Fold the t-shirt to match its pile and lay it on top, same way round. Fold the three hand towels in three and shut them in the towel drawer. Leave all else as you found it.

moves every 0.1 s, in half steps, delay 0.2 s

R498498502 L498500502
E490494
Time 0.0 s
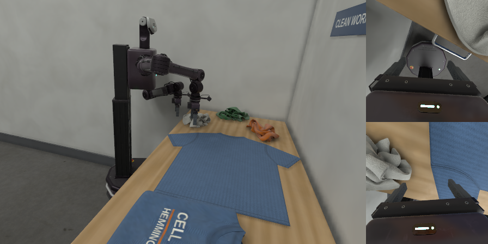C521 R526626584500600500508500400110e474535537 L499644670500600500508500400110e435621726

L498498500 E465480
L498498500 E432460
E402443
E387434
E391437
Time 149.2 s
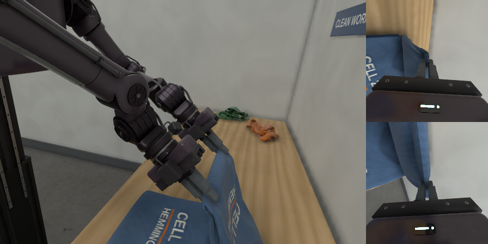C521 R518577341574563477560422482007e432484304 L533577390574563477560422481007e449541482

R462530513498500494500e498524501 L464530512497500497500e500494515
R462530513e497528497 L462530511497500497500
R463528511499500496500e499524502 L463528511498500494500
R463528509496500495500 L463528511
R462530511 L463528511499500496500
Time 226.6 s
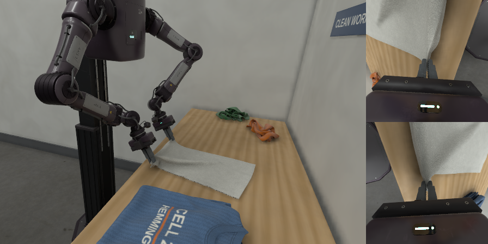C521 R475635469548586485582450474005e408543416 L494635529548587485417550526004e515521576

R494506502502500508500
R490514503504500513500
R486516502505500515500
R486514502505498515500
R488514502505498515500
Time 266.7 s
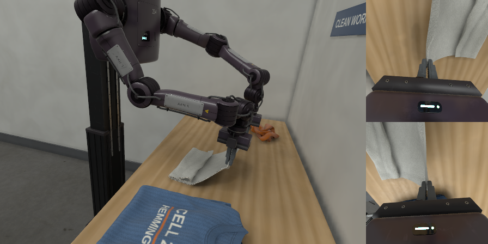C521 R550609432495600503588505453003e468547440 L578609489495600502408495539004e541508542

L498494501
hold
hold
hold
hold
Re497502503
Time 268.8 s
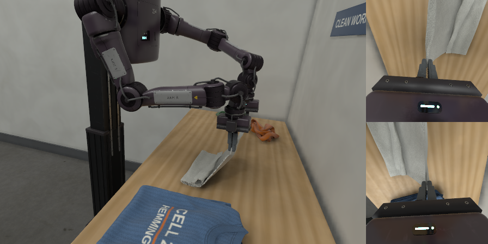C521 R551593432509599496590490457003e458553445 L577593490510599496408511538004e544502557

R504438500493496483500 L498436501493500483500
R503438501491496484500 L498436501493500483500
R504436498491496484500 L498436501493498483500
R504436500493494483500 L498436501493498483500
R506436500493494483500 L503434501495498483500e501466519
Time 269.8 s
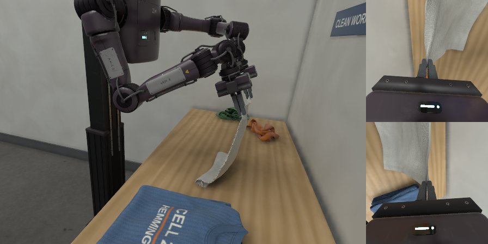C521 R555558432541590485584457468002e454553442 L578558491541590485416544532004e543486573

R511434500495496483500 L505434502495496483500e494454507
R514434498494496481500 L504434500495496483500e494454500
R516436496494498481500 L504436498494496481500e492464508
R516440496492496482500 L506440498492498482500e491464504
R517444495493496483500 L507444497493498483500e490462502
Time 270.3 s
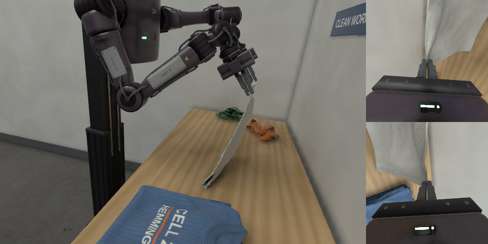C521 R560540432556581481576441474002e458552440 L580540492556581482424559526004e542472576

R521448493495498483500 L512446497495498483500e494474500
R530450490496500484500 L525450492496498484500e497486499
R538454487497500486500 L538454487497500486500
R543462484497500486500 L544460482497500486500
R543466484495500489500 L545466484495500489500
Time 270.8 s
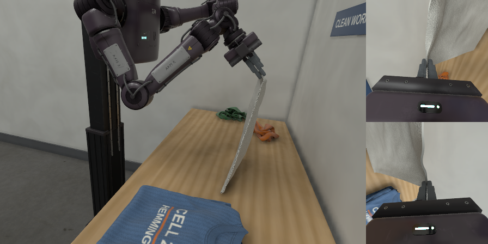C521 R567525430568570478567429479002e464548436 L586525490568570479433571521004e539464577

R533474486496500491500 L536472487496500491500
R520480492499500492500 L523480493497500493500
R507490497 L507488495
R497494499
hold
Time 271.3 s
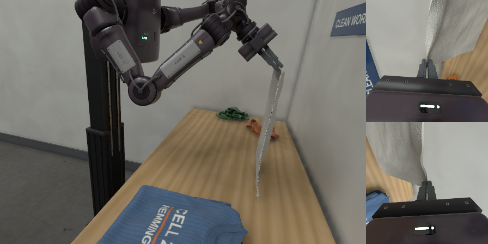C521 R577518427573564477561423481002e470543431 L596518487573564477439576519004e540463576

hold
hold
hold
hold
L495498498
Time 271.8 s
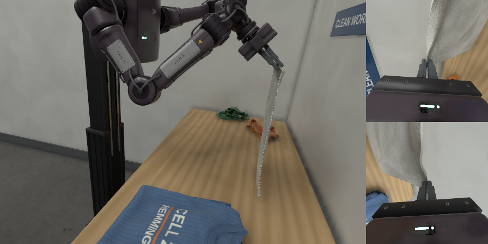C521 R577518427573564477561423481002e470543431 L596518487573564477439577519004e540463576

hold
hold
hold
hold
hold
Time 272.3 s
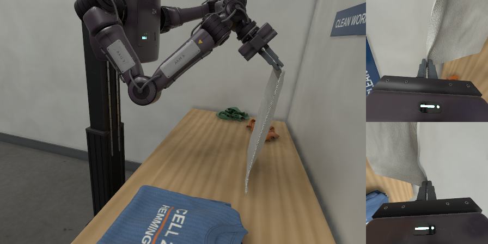C521 R577518427573564477561423481002e470543431 L596518487573564477439577519004e540463576

hold
hold
hold
hold
hold
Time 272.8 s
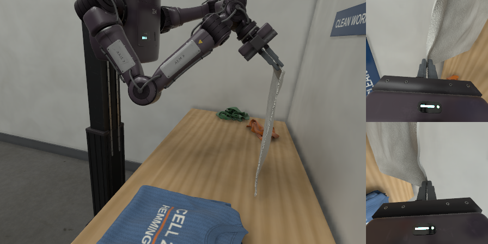C521 R577518427573564477561423481002e470543431 L596518487573564477439577519004e540463576

hold
hold
hold
hold
hold
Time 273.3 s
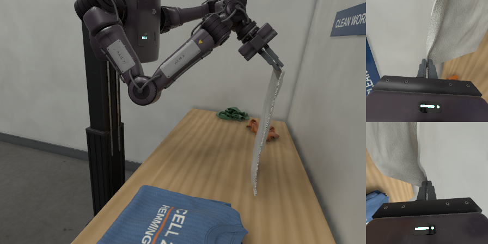C521 R577518427573564477561423481002e470543431 L596518487573564477439577519004e540463576

hold
hold
hold
hold
hold
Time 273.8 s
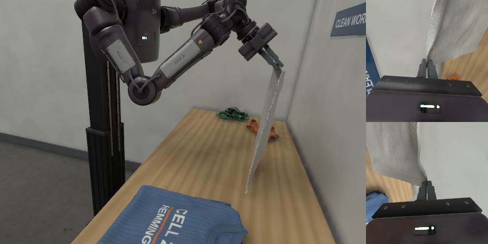C521 R577518427573564477561423481002e470543431 L596518487573564477439577519004e540463576

hold
hold
hold
hold
hold
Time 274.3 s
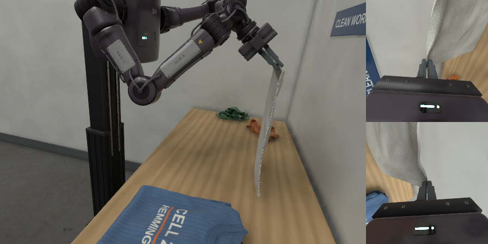C521 R577518427573564477561423481002e470543431 L596518487573564477439577519004e540463576

hold
hold
hold
hold
hold
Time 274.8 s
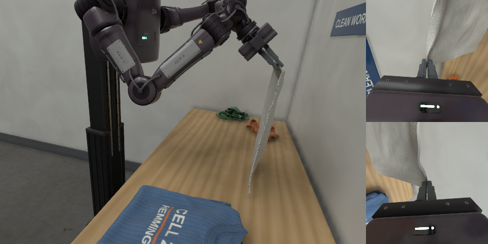C521 R577518427573564477561423481002e470543431 L596518487573564477439577519004e540463576

hold
hold
hold
hold
hold
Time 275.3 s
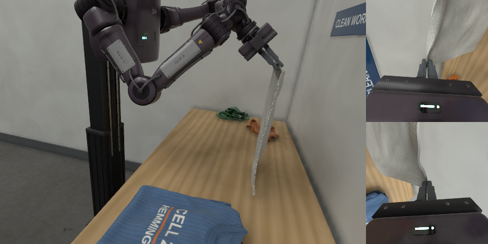C521 R577518427573564477561423481002e470543431 L596518487573564477439577519004e540463576

hold
hold
hold
hold
hold
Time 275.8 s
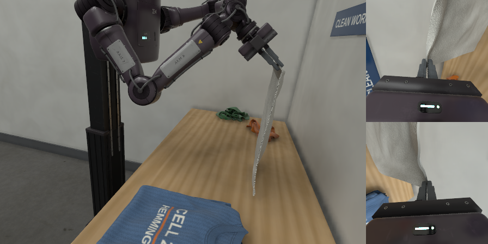C521 R577518427573564477561423481002e470543431 L596518487573564477439577519004e540463576

R509502496 L509502496
R522506491 L523504493
R528508489 L528506490
R527506487 L527508491
R525506487 L525506492e505502485
